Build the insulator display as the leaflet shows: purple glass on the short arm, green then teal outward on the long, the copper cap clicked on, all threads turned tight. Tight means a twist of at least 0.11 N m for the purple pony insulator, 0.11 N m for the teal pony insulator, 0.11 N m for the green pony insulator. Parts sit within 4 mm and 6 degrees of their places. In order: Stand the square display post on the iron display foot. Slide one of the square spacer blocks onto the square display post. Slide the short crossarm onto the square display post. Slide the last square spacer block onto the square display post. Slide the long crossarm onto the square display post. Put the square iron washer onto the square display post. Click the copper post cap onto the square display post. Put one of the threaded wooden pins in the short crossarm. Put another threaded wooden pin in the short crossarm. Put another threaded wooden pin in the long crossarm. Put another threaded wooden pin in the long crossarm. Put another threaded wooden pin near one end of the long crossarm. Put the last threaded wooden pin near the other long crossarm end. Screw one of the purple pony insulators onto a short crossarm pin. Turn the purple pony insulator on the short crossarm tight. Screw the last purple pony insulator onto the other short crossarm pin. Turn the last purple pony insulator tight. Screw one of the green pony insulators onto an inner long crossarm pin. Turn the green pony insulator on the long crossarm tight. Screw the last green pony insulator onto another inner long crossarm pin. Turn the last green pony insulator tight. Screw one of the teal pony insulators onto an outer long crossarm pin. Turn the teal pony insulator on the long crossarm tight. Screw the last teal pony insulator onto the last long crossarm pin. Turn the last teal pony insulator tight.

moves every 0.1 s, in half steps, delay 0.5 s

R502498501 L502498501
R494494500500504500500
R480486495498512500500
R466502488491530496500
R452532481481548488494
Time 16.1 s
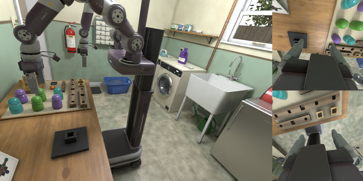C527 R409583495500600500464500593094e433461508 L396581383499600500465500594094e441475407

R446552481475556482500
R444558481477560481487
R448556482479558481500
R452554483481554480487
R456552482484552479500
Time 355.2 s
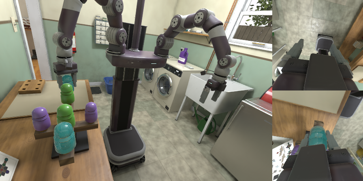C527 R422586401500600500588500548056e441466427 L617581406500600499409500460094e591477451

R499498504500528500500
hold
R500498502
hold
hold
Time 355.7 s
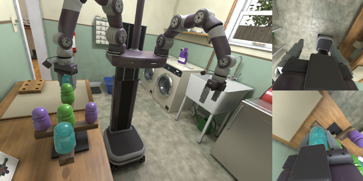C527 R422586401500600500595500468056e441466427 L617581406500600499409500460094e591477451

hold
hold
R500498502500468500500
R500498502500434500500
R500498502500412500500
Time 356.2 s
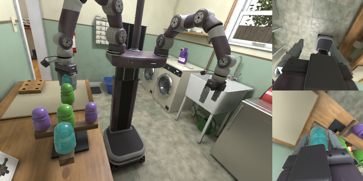C527 R422586401500600500592500461069e441466427 L617581406500600499409500460094e591477451

R500498502500396500500
R500498502500388500500
R500498502500388500500
R500498502500388500500
R501498504500388500500
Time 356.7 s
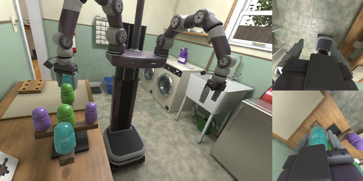C527 R422586401500600500599500514069e441466427 L617581407500600499409500460094e591477451

R501498504500390498500
R500498502500388498500
R500498502500388500500
R500498502500386500500
R500498502500388500500
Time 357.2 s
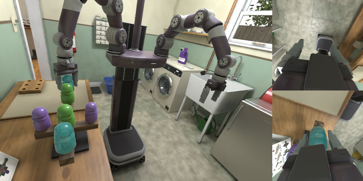C527 R422586401499600500543500590069e442466427 L617581407500600499409500460094e591477451

R500498502498388500500
R501498504500390500500
R501498504500388500500
R500498502500388500500
R500498502500388500500
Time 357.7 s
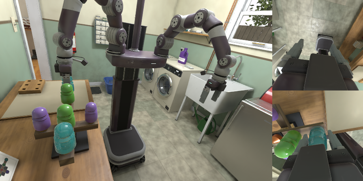C527 R422586401500600500439500580069e441466427 L617581407500600499409500460094e591477451

R500498502500388500500
R499498502498388500497
R500498502498388500500
R501498504500388502500
R501498504500388502500
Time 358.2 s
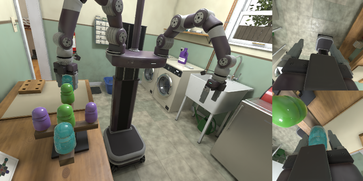C527 R422586401500600500404500474069e441466427 L617581407500600499409500460094e591477451

R500498502500394500500
R500498502500416500500
R500498502500446500460
R500498502498474500460
R499498502498492500490
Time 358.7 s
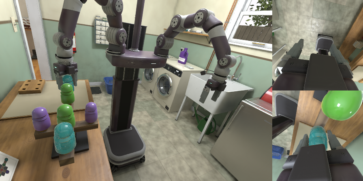C527 R422586401500600500479500402066e441466427 L617581407500600499409500460094e591477451

R499498502500500500490
R500498502500502500490
hold
hold
R500498502500530500500
